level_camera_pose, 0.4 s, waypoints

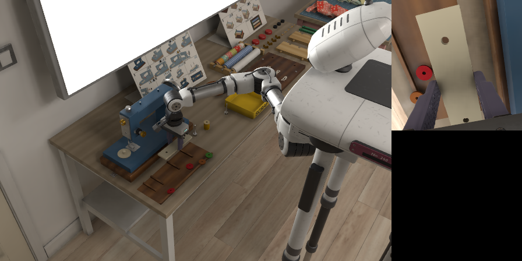R -82 1166 1226, 0 100 0, -78 0 62, 44. Base. Camera 1266, 0 66 75, 100 0 0
R480792556500600500422500562044 B500500500

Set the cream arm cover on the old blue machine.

R475757561500600500421500561038
